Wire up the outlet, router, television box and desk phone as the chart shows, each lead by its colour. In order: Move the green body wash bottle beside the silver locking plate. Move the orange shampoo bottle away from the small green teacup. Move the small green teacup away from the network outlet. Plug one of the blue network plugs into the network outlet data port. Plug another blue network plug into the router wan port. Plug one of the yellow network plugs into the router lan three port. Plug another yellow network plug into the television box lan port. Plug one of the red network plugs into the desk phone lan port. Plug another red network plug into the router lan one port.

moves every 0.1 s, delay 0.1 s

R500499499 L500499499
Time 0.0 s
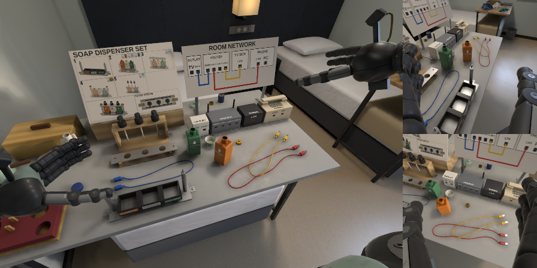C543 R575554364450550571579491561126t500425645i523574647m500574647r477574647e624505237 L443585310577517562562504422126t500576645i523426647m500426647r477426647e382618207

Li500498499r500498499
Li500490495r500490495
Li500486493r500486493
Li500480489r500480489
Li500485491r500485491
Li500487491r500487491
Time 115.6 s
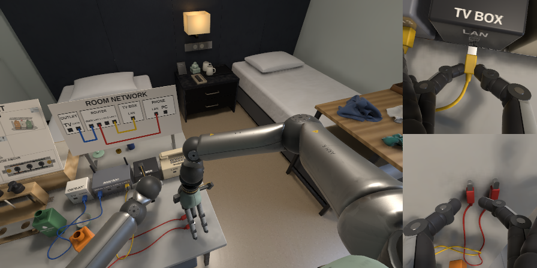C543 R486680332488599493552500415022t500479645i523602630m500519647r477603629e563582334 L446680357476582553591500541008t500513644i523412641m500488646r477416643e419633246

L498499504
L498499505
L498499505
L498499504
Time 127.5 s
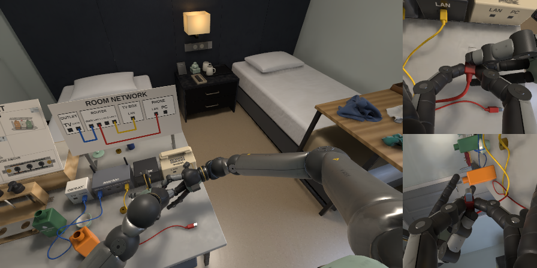C543 R465660342407515466519598492007t500487644i523589640m500511645r477579645e581598323 L464658336495577563596487524008t500514644i523403634m500488645r477406636e413636231

Li500506505r500503502
Li500506504r500503502
hold
Li500503502r500503502
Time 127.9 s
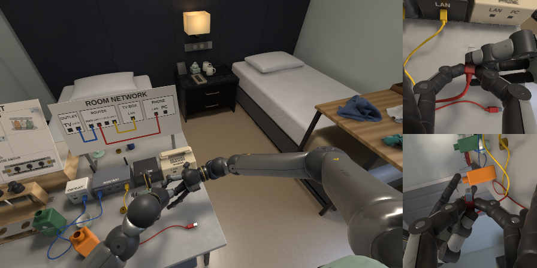C543 R465660342407515466519598492007t500487644i523589640m500511645r477579645e581598323 L464658336495577563596487524008t500513644i523410639m500488645r477410639e413636231

Li500505503
hold
L499499498
hold
Li500502501
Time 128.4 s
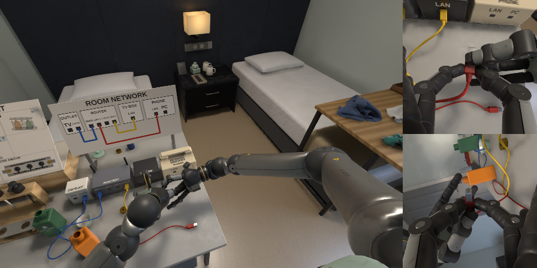C543 R465660342407515466519598492007t500487644i523589640m500511645r477579645e581598323 L464658336495577563596487524008t500513644i523415642m500488645r477413641e413636231

L500499498
hold
Rt500513495m500481491r500499500 Li500502501
Rt500504498m500493497
Rt500499500m500501500r500501500
Rr500501500
Li500502501
Rt500499500m500501500
Rt500497500m500502500
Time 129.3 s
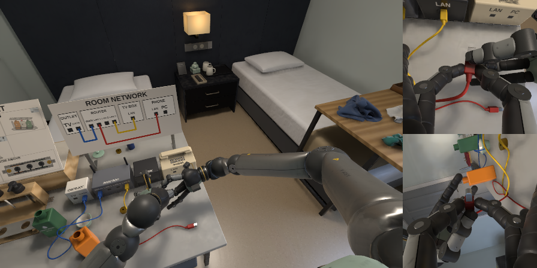C543 R465660342407515466519598492011t500484644i523589640m500513646r477579645e581598323 L464658336495577563596487524008t500513644i523418644m500488645r477413641e413636231

Rt500496500m500503500
hold
Ri500505497m500503500r500508496
R500499499i500506496r500514492
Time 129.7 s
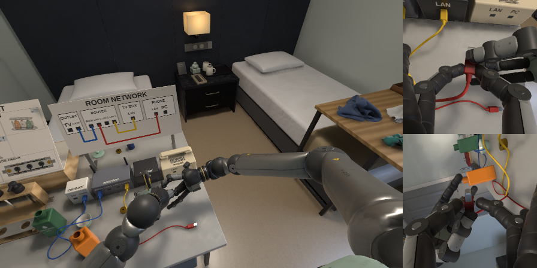C543 R465660342407515466519598492017t500481644i523589640m500516646r477579645e581598323 L464658336495577563596487524008t500513644i523419644m500488645r477413641e413636231

R504498501t500499500i500511491m500502500r500516491
R510496503501500500500i500509493r500513491
R519492508503500498500i500508493m500501501r500511492
R527488513505500496500i500505495m500501501r500507494
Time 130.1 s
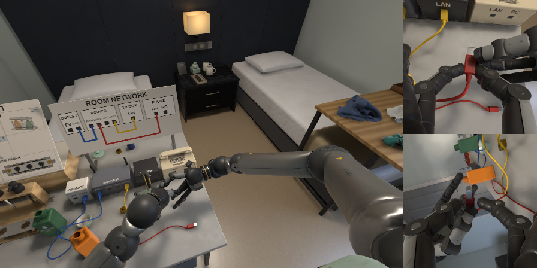C543 R468659343407516466519598493020t500480644i523598633m500518646r477596635e583598322 L464658336495577563596487524008t500513644i523419644m500488645r477413641e413636231

R534482520509501494500r500505496 L502500503500499501500
R537478523511501492500i500504496 L504501508501498502500
R537475526513501490500i500504496 L508504517502497503500
R535475525514500489500r500500499 L511510525502496504500
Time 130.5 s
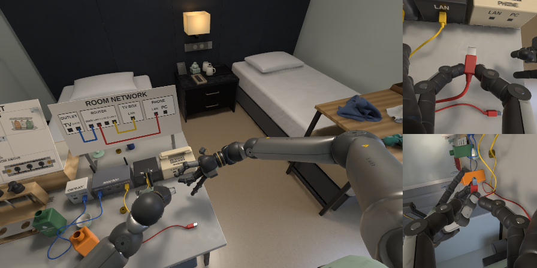C543 R483651353409530471529595506021t500480644i523598633m500519647r477602630e593586324 L465659339492577564596489526008t500513644i523419644m500488645r477413641e411634235

R530477523513500490500 L515516532502495505500
R525480519511500491500r500501499 L517520535502495506500
R517485513508500493500i500504496r500504496 L516524535503495506500
R510490507505500496500r500504496 L513527533503495505500
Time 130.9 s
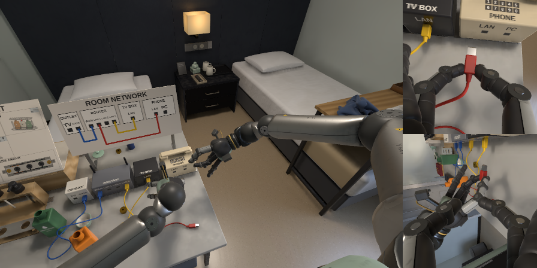C543 R496643363414547478542588523021t500480644i523598633m500519647r477600632e602571323 L471667354481574565594496533008t500513644i523419644m500488645r477413641e414627253

R504495502 L508527527502496504500e535499518
Rr500504497 L505524520501497502500e531502509
R499498498501500500500i500504496 L502518511
Rr500503497 L499511505
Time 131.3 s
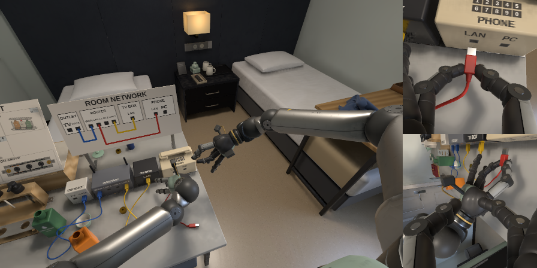C543 R497641364415550480544586526021t500480644i523598633m500519647r477601630e603567322 L474678365473571565592500538008t500513644i523419644m500488645r477413641e427625263

Rr500501499 L498505501500500500500
hold
Ri500504496 L500499499
hold
hold
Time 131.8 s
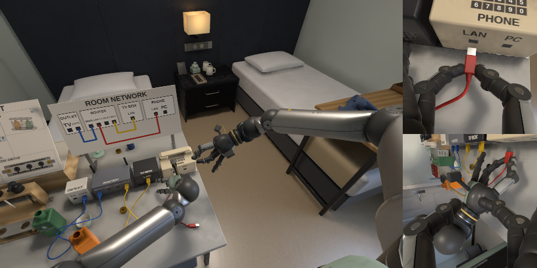C543 R497641364415550480544586526021t500480644i523597634m500519647r477603629e603567322 L474680366473571565592500538008t500513644i523419644m500488645r477413641e430625263

hold
R498499498
Ri500504497
R498499498
hold
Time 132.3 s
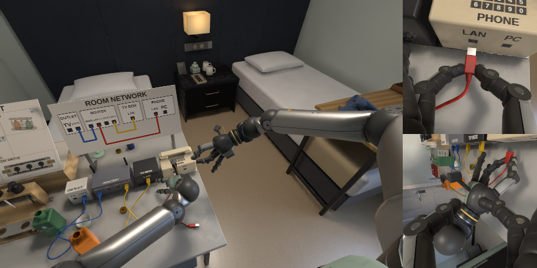C543 R497641364415550480544586526021t500480644i523598633m500519647r477603629e603567322 L474680366473571565592500538008t500513644i523419644m500488645r477413641e430625263

Ri500504496
hold
Ri500504497
L499498500500500501500
L499498503
Ri500501499 L498498505500500502500
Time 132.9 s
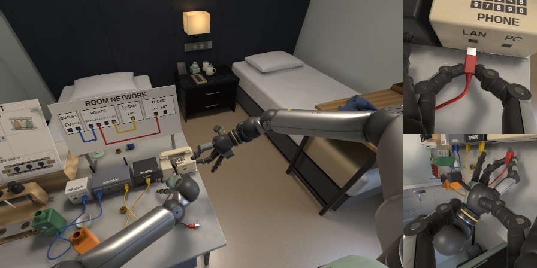C543 R497641364415550480544586526021t500480644i523601630m500519647r477603629e603567322 L474680367473571565592501538008t500513644i523419644m500488645r477413641e430625263

L498498505
L498499505
L497500504
L498499502
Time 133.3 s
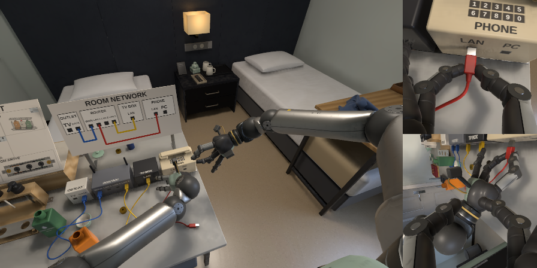C543 R497641364415550480544586526021t500480644i523603629m500519647r477603629e603567322 L474680369471571565592502538008t500513644i523419644m500488645r477413641e432624265

hold
hold
hold
L498498503
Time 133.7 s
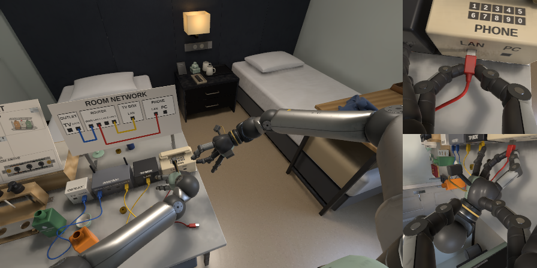C543 R497641364415550480544586526021t500480644i523602629m500519647r477603629e603567322 L473680370471571565592502538008t500513644i523419644m500488645r477413641e432624265

L496498507
L495498509
L496498508
L496497508t500475486i500501500
